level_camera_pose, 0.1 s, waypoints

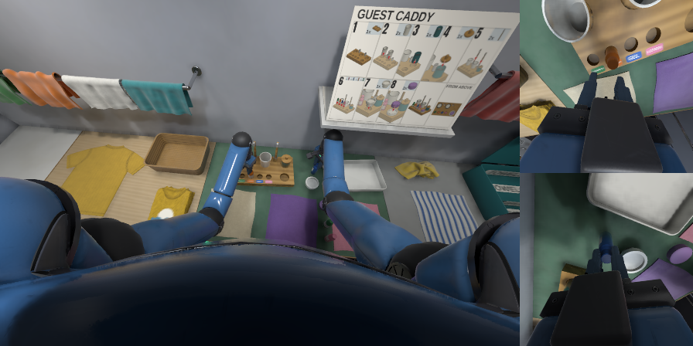R 314 808 482, 1 100 0, 51 0 -86, 20. L -70 758 425, 0 100 0, 82 0 -57, 34. Base. Camera 901, 0 88 47, 100 0 0
R579702371501600500551500414020 L483690356500600500582500443034 B500500500

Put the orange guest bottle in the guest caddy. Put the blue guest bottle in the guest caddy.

R578702371500600500551500414013 L470690346500600500567500426034
